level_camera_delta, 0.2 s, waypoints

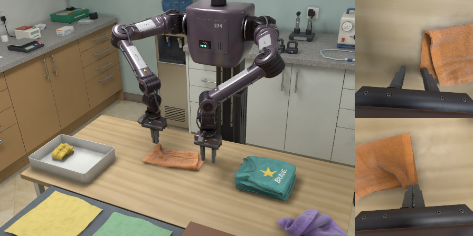R -150 934 1524, 0 100 0, -88 0 47, 2. L 86 970 1409, 0 100 0, -88 0 47, 38. Base. Camera 985, -2 47 88, 100 5 0

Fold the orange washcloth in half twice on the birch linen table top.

R500500500501499500504 L500484499500500501503 B499500500
